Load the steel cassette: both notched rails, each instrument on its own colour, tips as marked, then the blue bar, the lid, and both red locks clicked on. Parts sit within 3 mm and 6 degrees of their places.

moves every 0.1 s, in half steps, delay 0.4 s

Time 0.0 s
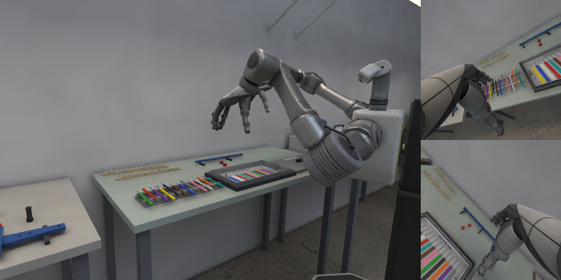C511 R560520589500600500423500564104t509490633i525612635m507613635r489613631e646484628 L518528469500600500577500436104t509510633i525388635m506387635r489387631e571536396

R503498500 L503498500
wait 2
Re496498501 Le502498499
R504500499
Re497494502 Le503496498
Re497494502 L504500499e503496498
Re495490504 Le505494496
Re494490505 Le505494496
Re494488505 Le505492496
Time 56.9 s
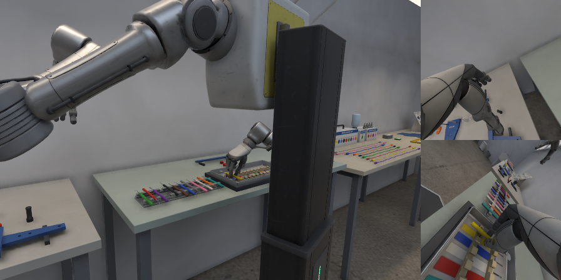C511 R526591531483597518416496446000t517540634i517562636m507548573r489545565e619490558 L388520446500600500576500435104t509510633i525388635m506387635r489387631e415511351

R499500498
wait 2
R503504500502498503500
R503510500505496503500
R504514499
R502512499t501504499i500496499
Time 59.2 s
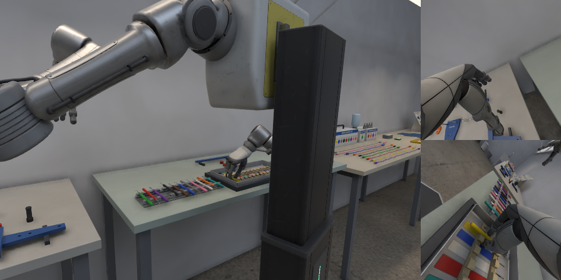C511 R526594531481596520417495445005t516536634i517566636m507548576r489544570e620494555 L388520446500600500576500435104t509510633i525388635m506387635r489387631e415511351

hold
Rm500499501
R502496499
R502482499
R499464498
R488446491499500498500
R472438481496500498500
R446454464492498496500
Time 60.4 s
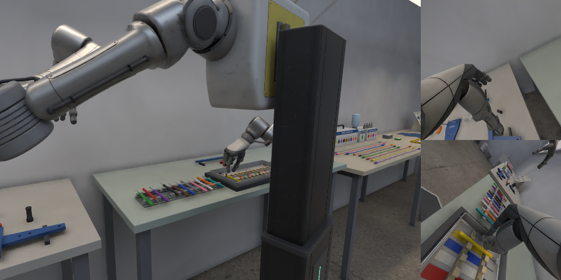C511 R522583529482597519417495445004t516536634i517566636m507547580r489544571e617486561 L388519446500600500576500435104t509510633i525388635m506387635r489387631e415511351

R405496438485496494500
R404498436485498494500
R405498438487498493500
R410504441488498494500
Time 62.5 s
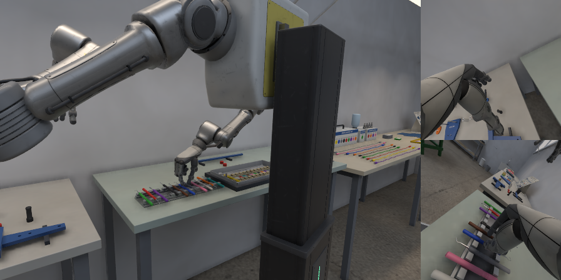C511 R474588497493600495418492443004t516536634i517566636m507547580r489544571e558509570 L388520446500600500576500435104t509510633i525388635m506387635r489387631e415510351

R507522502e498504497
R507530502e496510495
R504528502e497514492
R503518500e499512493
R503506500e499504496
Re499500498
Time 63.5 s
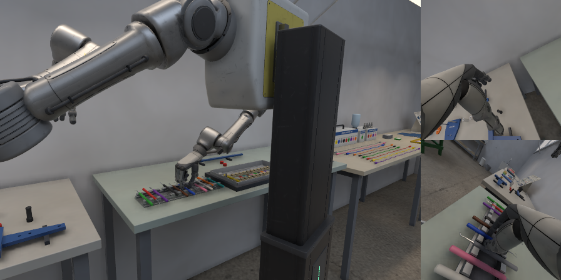C511 R475594497493600496419492443003t516537634i517566636m507547580r489544571e558512568 L388520446500600500576500435104t509510633i525388635m506387635r489387631e415510351

Rt500503499i501497499
Rt500505498i501494497m500500497r500500497
Rt500504498
Rt500506498i501493498m500500496r500500497
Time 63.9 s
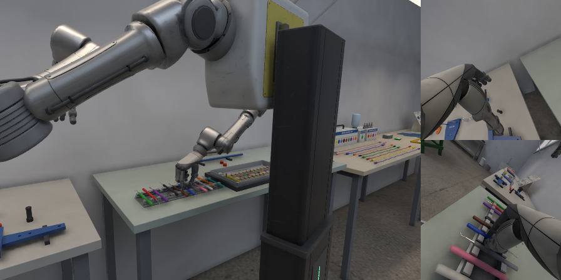C511 R475594497493600495418492443000t517539635i517562636m507547580r489544571e558512568 L388520446500600500576500435104t509510633i525388635m506387635r489387631e415510351

Rt500506499m500500497r500500497
Rt500506499m500500497r500500497
Rm500500497r500501497
R502496499
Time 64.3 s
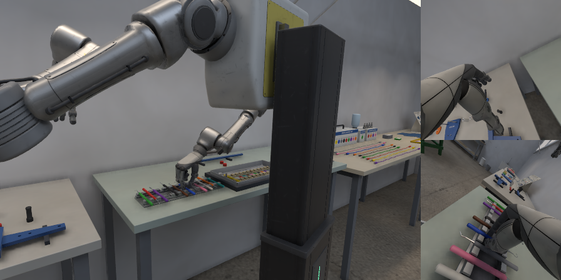C511 R475594497493600495418492443000t517540634i517562635m507547577r489544569e558512568 L388520446500600500576500435104t509510633i525388635m506387635r489387631e415510351

R502482499t500506498m500501498r500501498
R504466502
R515446509
R528438516
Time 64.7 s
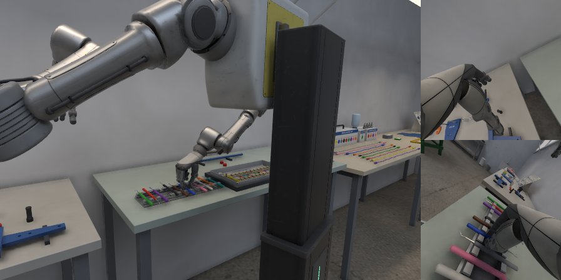C511 R475594497493600495418492443000t517540635i517562636m507547574r489544565e558512568 L388520446500600500576500435104t509510633i525388635m506387635r489387631e415510351

R556454535499500498500
R581478554
R594494564499502498500
R598500566
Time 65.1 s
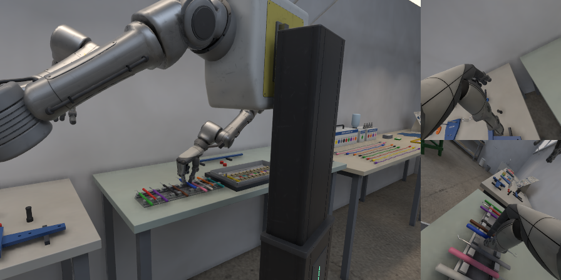C511 R476586498493600496418492443000t517540634i517562636m507548572r489545563e559508570 L388520446500600500576500435104t509510633i525388635m506387635r489387631e415510351

R596500564
R596500564499500498500
R595500562
R595500562499502498500
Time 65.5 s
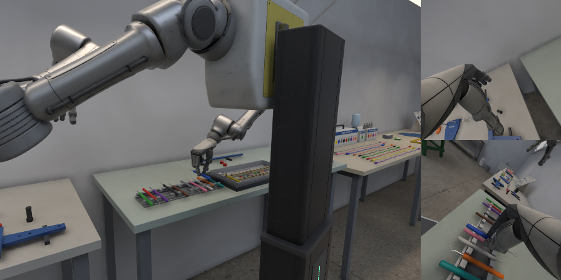C511 R492582509494600495418492443000t517540634i517562636m507548572r489545563e574496575 L388520446500600500576500435104t509510633i525388635m506387635r489387631e415510351

R595500562499502498500
R592504562
R575522550
R554538536
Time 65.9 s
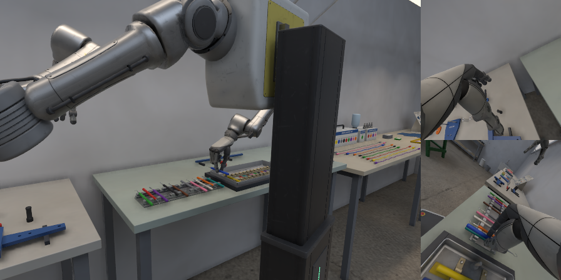C511 R511582523494600494418492444000t517540634i517562636m507548572r489545563e593483574 L388520446500600500576500435104t509510633i525388635m506387635r489387631e415510351

R529544518499500498500
R511536507
R502522499
R500510497
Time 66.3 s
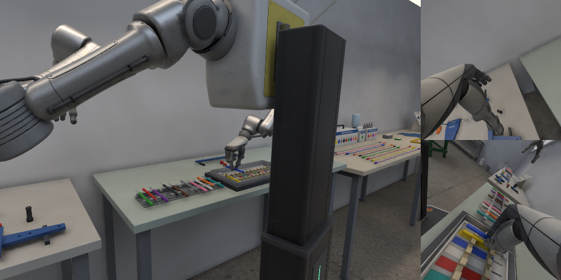C511 R528584535494600494417492444000t517540634i517562636m507548572r489545563e606473571 L388519446500600500576500435104t509510633i525388635m506387635r489387631e415510351

hold
hold
hold
hold
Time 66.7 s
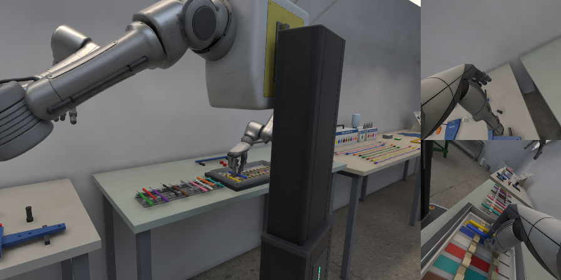C511 R531591537495600493417492445000t517540634i517562636m507548572r489545563e607477570 L388520446500600500576500435104t509510633i525388635m506387635r489387631e415511351

hold
hold
R500498497
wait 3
R499502496504500502500
R499506496505502503500
R501510494505502503500
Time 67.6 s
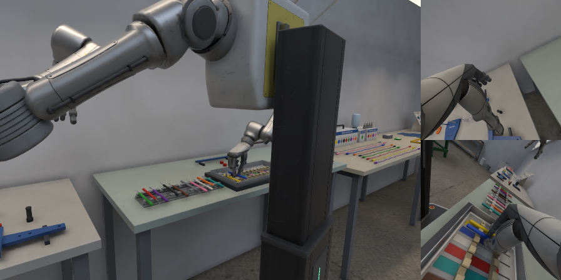C511 R530591537495600493417492445000t517540634i517562636m507548572r489545563e607477570 L388519446500600500576500435104t509510633i525388635m506387635r489387631e415510351

R502510496t501505499i501495499
R500506497t500502500i500498500
Rt500499500i500501500
hold
Rt500499499i500501499
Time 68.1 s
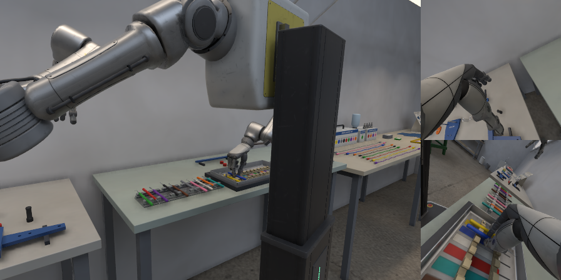C511 R530593536493600496417492445000t517540634i517562636m507548572r489545563e609480568 L388519446500600500576500435104t509510633i525388635m506387635r489387631e415510351

Ri500501500
Rt500498500i500503500
hold
hold
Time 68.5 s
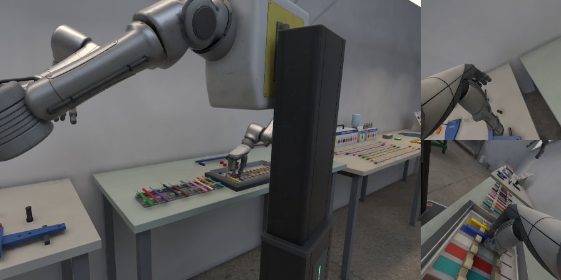C511 R530594536493600496417492445001t516538635i517563636m507548572r489545563e609481567 L388520446500600500576500435104t509510633i525388635m506387635r489387631e415510351

Ri499502500
R502500499
hold
R502498499i499503501
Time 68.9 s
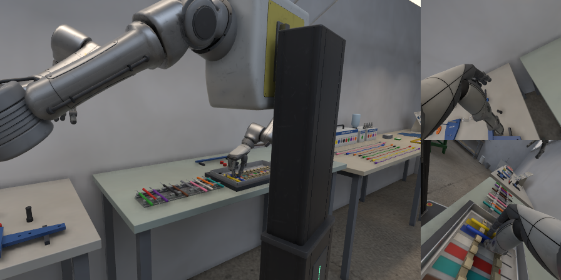C511 R530593536493600496417492445003t516537634i518564635m507548572r489545563e609481567 L388519446500600500576500435104t509510633i525388635m506387635r489387631e415510351

R502498499
hold
hold
hold
R500484497
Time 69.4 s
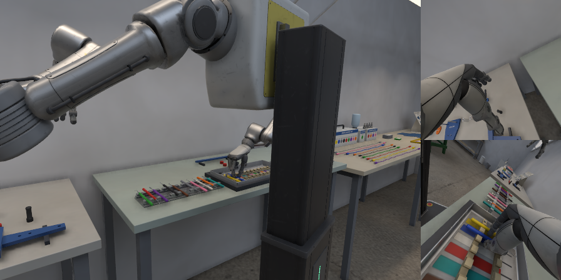C511 R530594536493600496417492445004t516536634i517565635m507548572r489545563e609481567 L388519446500600500576500435104t509510633i525388635m506387635r489387631e415510351

R498468497
R491448492i500501500m500500502r500499502
R478440482i500499500r500499505
R449456464500498500500m500500502r500499506
R426480449m500500502
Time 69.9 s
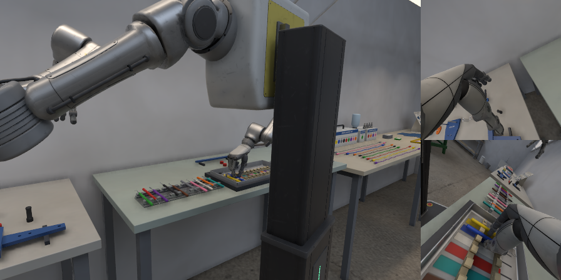C511 R530593536493600496417492445005t516536634i517566636m507548572r489545563e609480567 L388520446500600500576500435104t509510633i525388635m506387635r489387631e415511351

R413494438m500500502r500500503
R410496438498498501500m500500502
R412498437m500500502
R412498437500498500500m500500502e408556516
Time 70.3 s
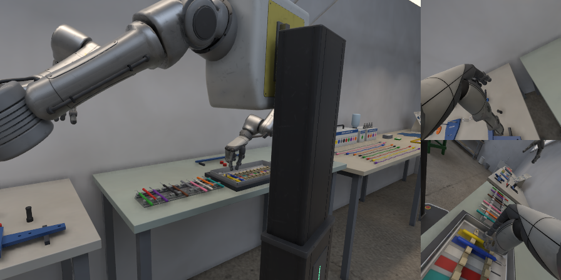C511 R525583533493600497417492445005t516536634i517566636m507548574r489544568e607474570 L388519446500600500576500435104t509510633i525388635m506387635r489387631e415510351

R419506439m499500502e409556511
R428514450500498500500m499500502e422556501
R456522466m500500502e451548493
R480524485
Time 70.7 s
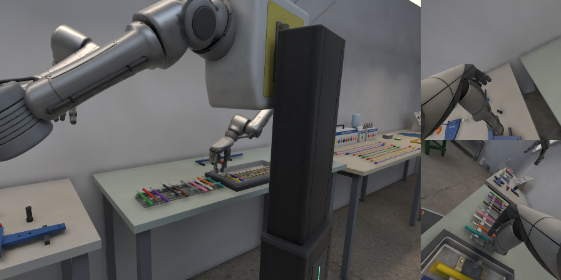C511 R507582520493600496418492444005t516536634i517566636m507548577r489544571e593486574 L388520446500600500576500435104t509510633i525388635m506387635r489387631e415510351

R498518494m500499501
R502508499
hold
hold
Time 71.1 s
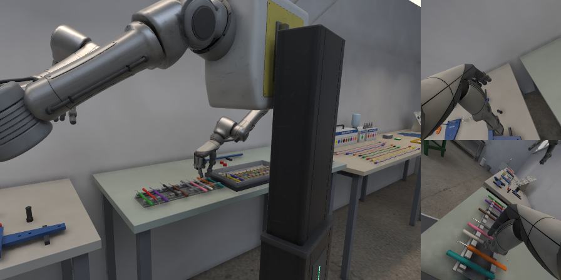C511 R492585510494600496418493443005t516536634i517566636m506548579r489544571e577497574 L387520446500600500576500435104t509510633i525388635m506387635r489387631e415510351

hold
R502500499
hold
hold
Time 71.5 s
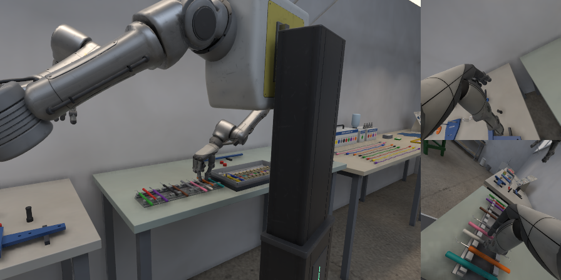C511 R492588509494600496418492443004t516536634i517566636m507547580r489544571e577499573 L388519446500600500576500435104t509510633i525388635m506387635r489387631e415511351

hold
hold
R506510501
R507522502
R506530501
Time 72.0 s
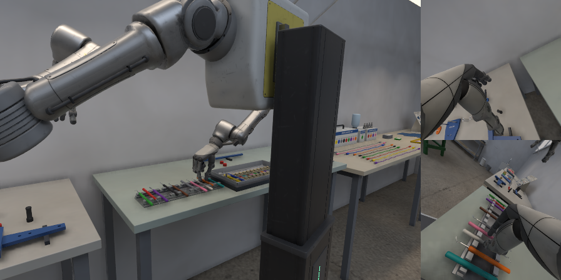C511 R492588509494600496418492443004t516536634i517566636m507547580r489544571e577500573 L388520446500600500576500435104t509510633i525388635m506387635r489387631e415511351

R504530499
R502518499
R503506500
Rt500499500
Rt500501500i500497500
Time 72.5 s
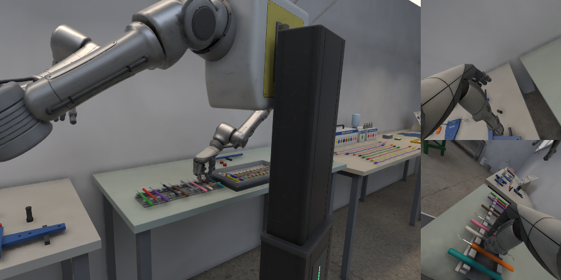C511 R492592510494600496418492443004t516536634i517566636m507547580r489544571e577502572 L388520446500600500576500435104t509510633i525388635m506387635r489387631e415511351

Rt501504500i501494500
Ri501493499
Rt501504500i501494499
Rt500503499i501494498
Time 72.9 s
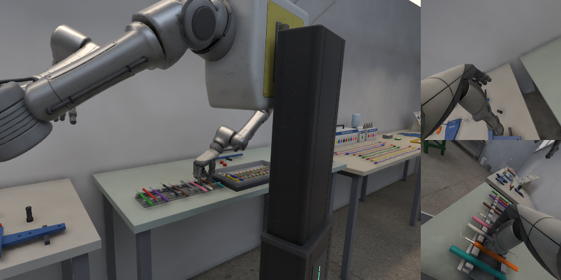C511 R492594510494600496418492443003t516537634i517565636m507547580r489544571e578504571 L388520446500600500576500435104t509510633i525388635m506387635r489387631e415511351

Rt500505498i501493498m500500497r500500497
Rt500505498
Rt500505498m500500496r500500497
Rm500500497r500500497
Rm500500497r500500497
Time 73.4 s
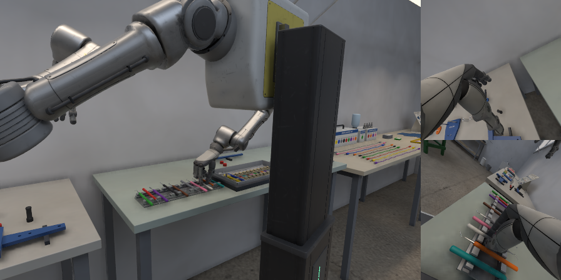C511 R492594510494600496418492443000t517539635i517562636m507547580r489544571e578504571 L388520446500600500576500435104t509510633i525388635m506387635r489387631e415511351

Rt500505499m500500497r500501497
hold
Rt500505499m500500498
hold
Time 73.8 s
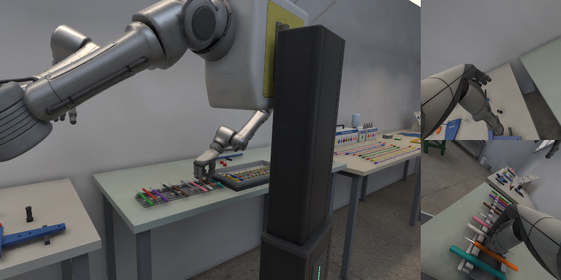C511 R492594510494600496418492443000t517539634i517561636m507547576r489544567e578504571 L388520446500600500576500435104t509510633i525388635m506387635r489387631e415511351

hold
hold
R503484500
R506468501
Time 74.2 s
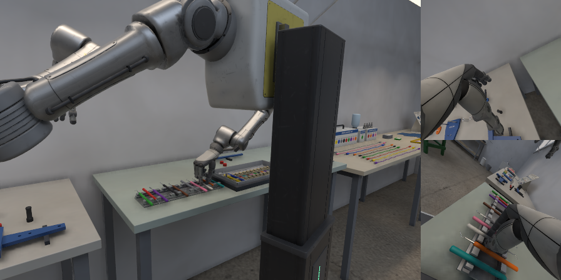C511 R492594510494600496418492443000t517539634i517561636m507547572r489545564e578504571 L388520446500600500576500435104t509510633i525388635m506387635r489387631e415511351

R512448506
R524438514
R549452533
R573476547499502498500
R589492557
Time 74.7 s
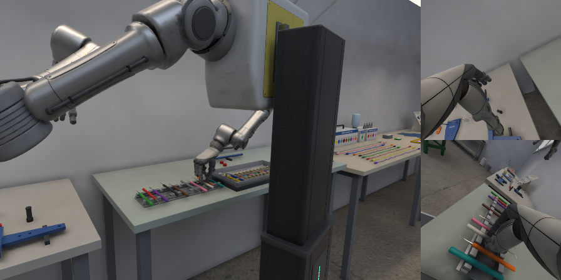C511 R493591510493600496418492443000t517539634i517561636m507547572r489545564e578501572 L388520446500600500576500435104t509510633i525388635m506387635r489387631e415511351

R591498561
R592500562497500500500
R591500561
R591500561499502498500
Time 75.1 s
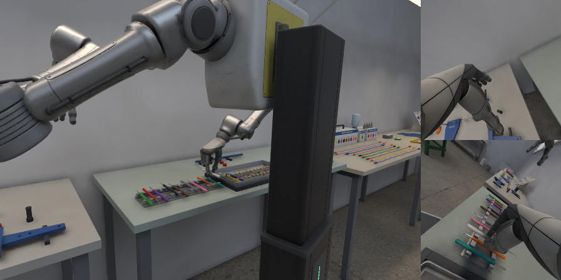C511 R501582516494600496418492443000t517539634i517561636m507547572r489545564e587489575 L388520446500600500576500435104t509510633i525388635m506387635r489387631e415511351

R586504557
R572522545
R550540532499500498500
R526542517
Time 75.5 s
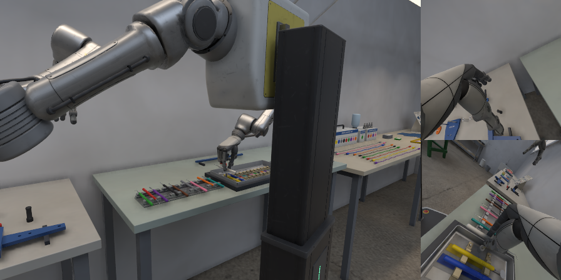C511 R520582529494600494418492444000t517539634i517561636m507547572r489545564e602476572 L388519446500600500576500435104t509510633i525388635m506387635r489387631e415511351

R509534505
R500520497
R500508497
hold
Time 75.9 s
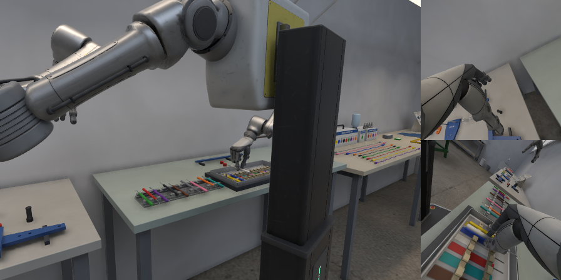C511 R534586539494600494417492444000t517539634i517561636m507547572r489545564e609471569 L388519446500600500576500435104t509510633i525388635m506387635r489387631e415511351

hold
hold
R500500497
hold
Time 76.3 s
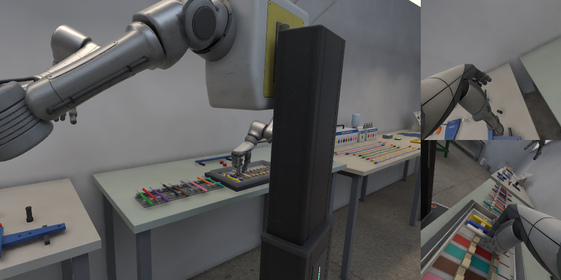C511 R535591540495600494417492444000t517539634i517561636m507547572r489545564e609474569 L388520446500600500576500435104t509510633i525388635m506387635r489387631e415511351

R499504496503500500500
R499508496504500502500
R501510494
R502510496501500502500t501504499i501496499
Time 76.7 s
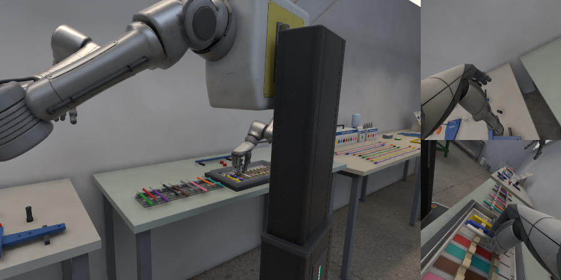C511 R536591540495600494417492444000t517539634i517561636m507547572r489545564e609474569 L388519446500600500576500435104t509510633i525388635m506387635r489387631e415511351

R499506498t500501500i500499500
Rt500499500i500501500
R500500497
Rt500499500i500501500
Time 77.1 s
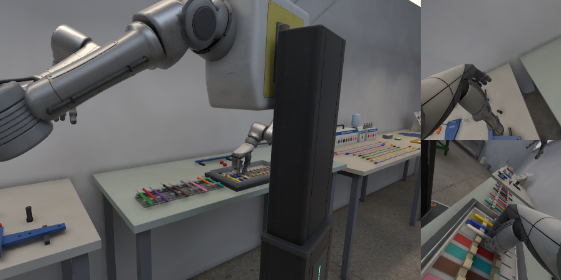C511 R535593539494600495417492444000t517539634i517561636m507547572r489545564e610477568 L388519446500600500576500435104t509510633i525388635m506387635r489387631e415511351

Rt500499500
Rt499497500i499504500
Ri499505500
Ri499505500
